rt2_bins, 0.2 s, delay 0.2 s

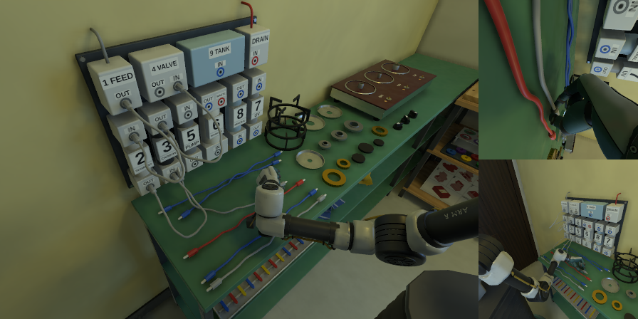R 376 -506 813, -54 -58 -61, 73 -68 0, 3, tips 15 34 124, 16 60 125, 7 44 67, -10 40 59, -21 39 54. Base. Camera 388 119 1481, 15 -73 -67, -98 -21 1

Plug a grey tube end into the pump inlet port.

0 120 121 156 127 135 128 255 128 128 128 128 127 127 128 128 126 128 128 128 128 128 128 128 128 128
